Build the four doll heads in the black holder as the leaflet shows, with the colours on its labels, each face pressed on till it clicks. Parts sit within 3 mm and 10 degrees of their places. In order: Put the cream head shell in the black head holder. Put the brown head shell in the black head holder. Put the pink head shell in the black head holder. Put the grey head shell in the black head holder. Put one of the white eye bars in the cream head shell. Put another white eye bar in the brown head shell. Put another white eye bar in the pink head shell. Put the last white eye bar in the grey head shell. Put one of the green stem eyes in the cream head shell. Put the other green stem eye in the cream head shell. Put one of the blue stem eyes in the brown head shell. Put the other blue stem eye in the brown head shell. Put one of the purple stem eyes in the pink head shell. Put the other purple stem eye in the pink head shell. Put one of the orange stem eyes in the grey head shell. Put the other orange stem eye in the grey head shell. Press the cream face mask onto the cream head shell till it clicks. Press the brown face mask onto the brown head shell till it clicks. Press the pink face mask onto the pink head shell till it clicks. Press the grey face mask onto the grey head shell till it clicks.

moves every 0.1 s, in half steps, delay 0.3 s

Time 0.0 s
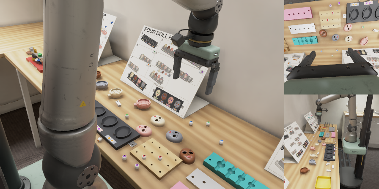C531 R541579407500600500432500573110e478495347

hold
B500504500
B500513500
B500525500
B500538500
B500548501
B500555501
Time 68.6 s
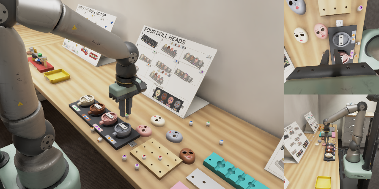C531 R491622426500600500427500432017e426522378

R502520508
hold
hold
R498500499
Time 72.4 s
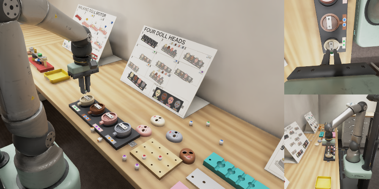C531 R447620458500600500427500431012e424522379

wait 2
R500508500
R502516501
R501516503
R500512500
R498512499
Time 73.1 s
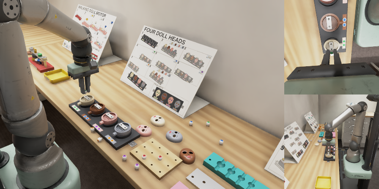C531 R447621457500600500427500431012e424522379

R500512500
R500508500
hold
hold
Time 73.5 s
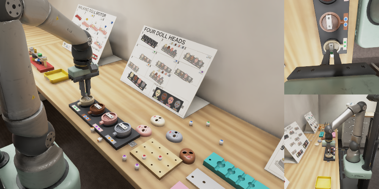C531 R447624458500600500427500431012e424522381

R500500500500500500510
R500500500500500500509
hold
hold
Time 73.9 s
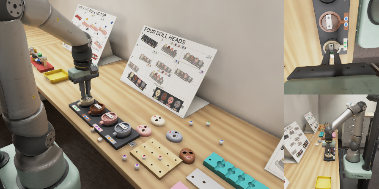C531 R447625458500600500427500431012e424522382

R500496500
R500480500
R507464500
R546460490
R588468483
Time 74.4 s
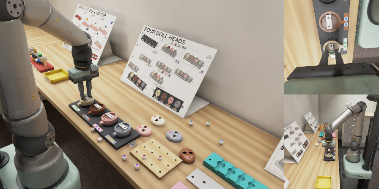C531 R447625458500600500427500431021e424522381

R612482477
R620494477
R623498474
R623500474
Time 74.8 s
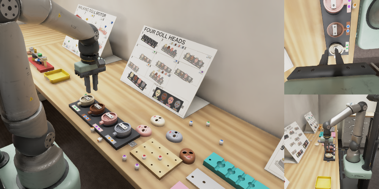C531 R457617456500600500427500431021e424522379

R625500475
R625500475
R624502477
R622502476
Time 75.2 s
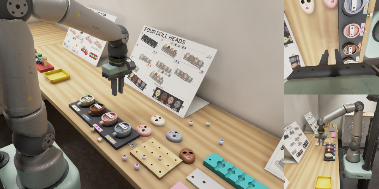C531 R484616450499600500427500431021e429522387

R623502474e557520568
R625500475
R623500479
R623502474
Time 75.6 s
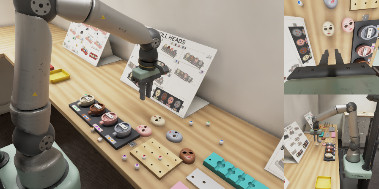C531 R512616444499600500427499431021e439524401

R623502474
R622504476
R614512478
R600522481
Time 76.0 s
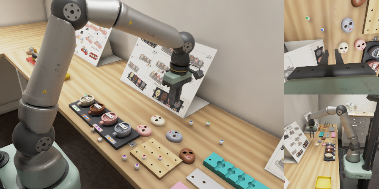C531 R539616438499600500427500431021e456532414

R574536486
R546546493
R520540498e519522511
R504528500
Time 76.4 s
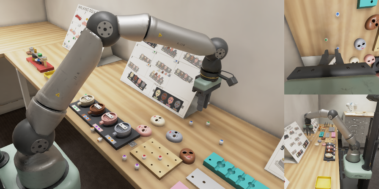C531 R564618433499600500427499431021e477545419

R499514502
R500506500
hold
hold
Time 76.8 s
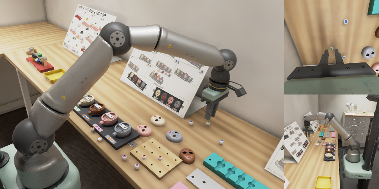C531 R571626432500600500428500431021e483550420

hold
R502516501
R503532499
R501534498
R498524499
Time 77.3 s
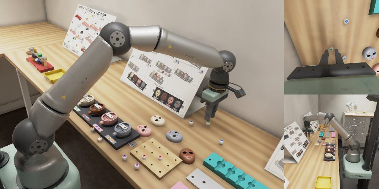C531 R571628432500600500427500431021e483550420

R500512500
hold
hold
hold
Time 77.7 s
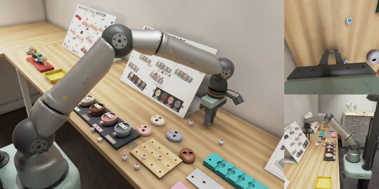C531 R571634432500600500427500431021e484552421

R499500502500500500479
hold
R500500500
hold
R500488500
R500470500
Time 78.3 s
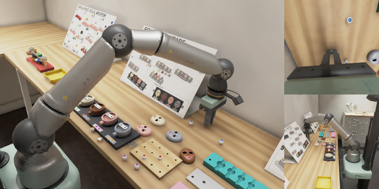C531 R571634432500600500427500431012e484552421

R492444502
R476422504
R443424510
R408450517
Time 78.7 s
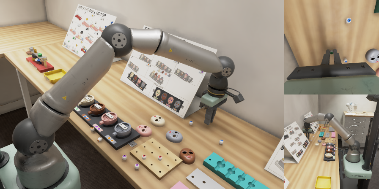C531 R571631432500600500427500431012e484551421

R387474520e401436489
R377490521
R374498522
R375500520
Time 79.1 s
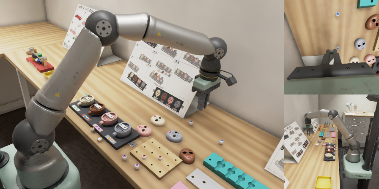C531 R559616435500600501427501431012e471540418

R377500521
R376500523
R376500523
R377500521
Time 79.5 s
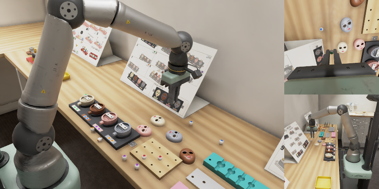C531 R531615439501600500427501431012e449529410

R377500521
R376500523
R377500521
R377500521
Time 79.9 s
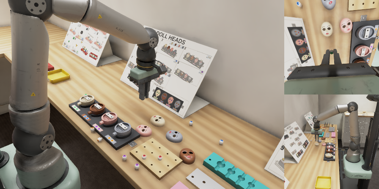C531 R503615444501600500427501431012e434523396

R380500520
R389502521
R404506519
R422512516
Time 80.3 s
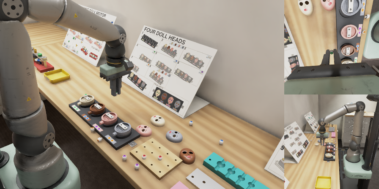C531 R476615449501600500427501431012e426522381

R447518510
R474522505
R489516503
hold
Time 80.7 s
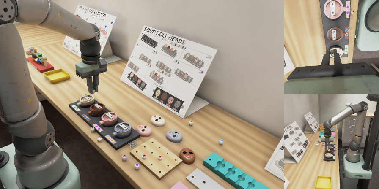C531 R454617453500600500427500431012e424522376

hold
R502500501
hold
hold
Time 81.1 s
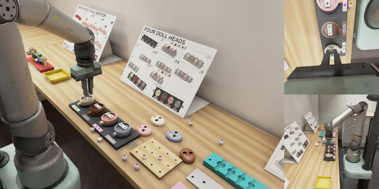C531 R450620454500600500427500431012e424522376

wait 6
R498508499
R498516499
R499516502
R500514500
R500512500
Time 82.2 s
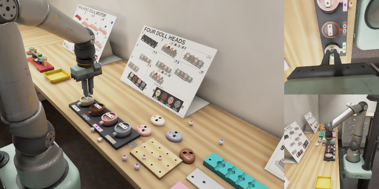C531 R451621454500600500427500431012e424522377

R500512500
hold
hold
hold
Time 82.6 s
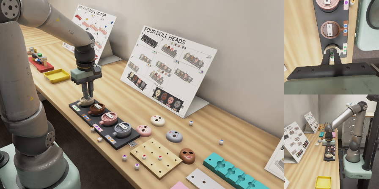C531 R450624454500600500427500431012e424522379

R500500500500500500510
R500500500500500500509
hold
hold
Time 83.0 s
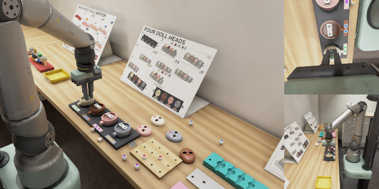C531 R450625454500600500427500431012e424522379

R500490500
R500472500
R522462495
R561464488
R593474482
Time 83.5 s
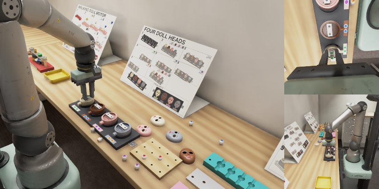C531 R450624454500600500427500431022e424522379

R610486478
R616496475
R619500474
R618500476
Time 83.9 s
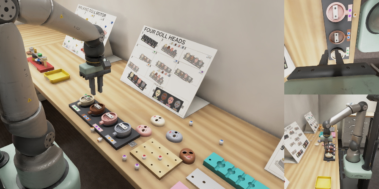C531 R463616451500600500427500431021e424522377

R618500476
R620502477
R620502477
R620500477
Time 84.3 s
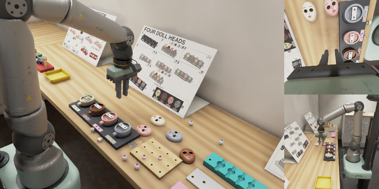C531 R489616446499600500427500431021e429522387

R618500476
R620502477e565530566
R618502476
R612508477
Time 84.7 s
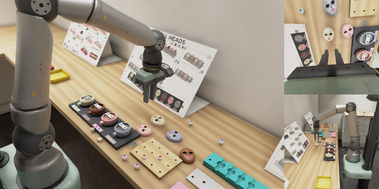C531 R515616440499600500427500431021e440524402

R602518478
R579532485
R552544492
R526542495
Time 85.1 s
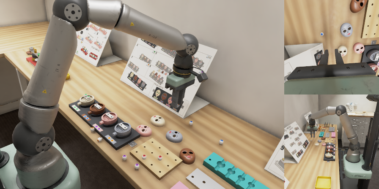C531 R541616434499600500427500431021e457532414

R510532499
R500520500
hold
hold
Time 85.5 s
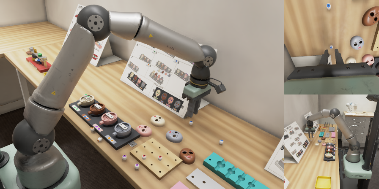C531 R554625432499600500428500431021e469539418

R500500500
hold
hold
R500518500
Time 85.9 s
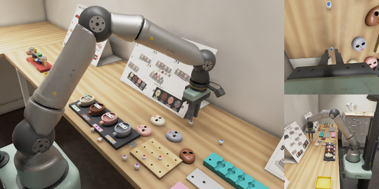C531 R554627432500600500427500431021e469540419

R500534500
R502532501
R500522500
R500512500
hold
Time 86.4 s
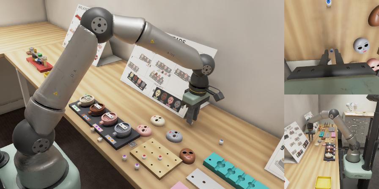C531 R554632432500600500427500431021e470541419

hold
R500500500500502500479
hold
hold
hold
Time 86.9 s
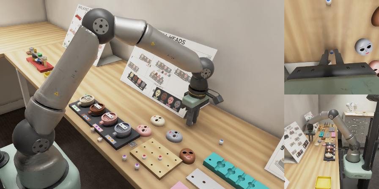C531 R554634432500600500427500431021e471541420

R500496500
R500480500
R497458501e484490500
R482432503
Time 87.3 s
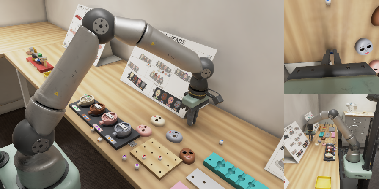C531 R554634432500600500427500432012e471541420

R461420507
R426434506
R395464511
R377484514
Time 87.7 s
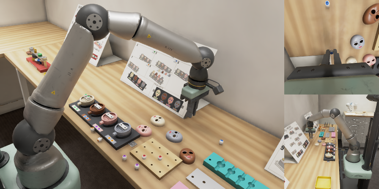C531 R551623432500600500427500432012e467539419

R374496515
R375500513
R375500513
R376500516
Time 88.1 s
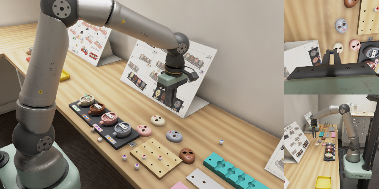C531 R528615435500600500427501432012e449528409

R374500515
R375500513
R377500514
R383502515
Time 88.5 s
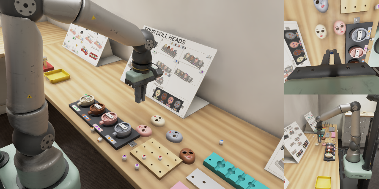C531 R500615438501600500427501432012e433522392

R394506513
R412510510
R432514508
R459520506
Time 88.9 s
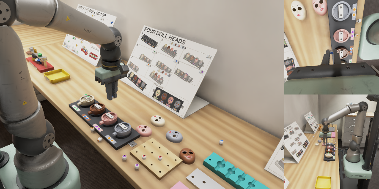C531 R473615441501600500427501432012e424522375

R482520503
R496512502500500500500
R500504500
hold
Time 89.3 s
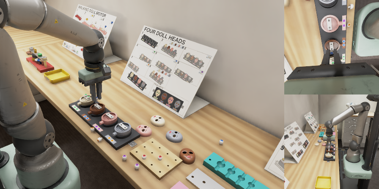C531 R461619443500600500427500432012e422523370

hold
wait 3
R499508502
R499516502
R502516501
